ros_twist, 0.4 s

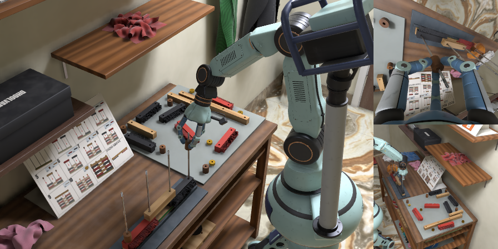R 364 -50 247, 25 31 -92, 57 71 40, 22, tips 0 -17 146, 17 10 147, -17 10 146. Base. Camera 220 1181 1289, 10 -78 -61, -99 -12 -1

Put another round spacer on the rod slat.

twist: {linear: {x: 0.001, y: -0.004, z: -0.193}, angular: {x: 0.10, y: -0.10, z: 0.00}}
gripper: {position: 0.007}
thumb: {thumb_x: 0.000, thumb_y: 0.000, thumb_z: 0.000}
index: {index_x: 0.000, index_y: 0.000, index_z: 0.000}
middle: {middle_x: 0.000, middle_y: 0.000, middle_z: 0.000}
cmd_vel: {linear: {x: 0.000, y: 0.000}, angular: {z: 0.000}}
